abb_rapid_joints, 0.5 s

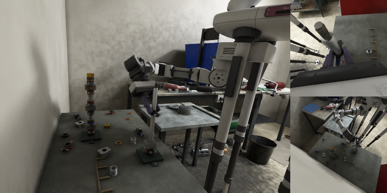R joints -17 90 -84 103 -51 72 -60, 272 479 968, -70 6 -71, 8 100 0, 28. Torso joints 603. Base. Camera -127 906 1167, 70 -67 -25, -67 -74 8
MoveAbsJ [-16.7,89.6,-83.5,102.8,-51.0,71.6,-59.8], vmax, fine, tool0;
g_MoveTo 28.4;
Set_torso [603.3];
Set_base [0.0,0.0,0.0];

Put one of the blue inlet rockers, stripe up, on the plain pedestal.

MoveAbsJ [-16.3,81.9,-93.0,102.0,-58.4,66.2,-65.7], vmax, fine, tool0;
g_MoveTo 0.0;
Set_torso [605.1];
Set_base [0.0,0.1,0.0];
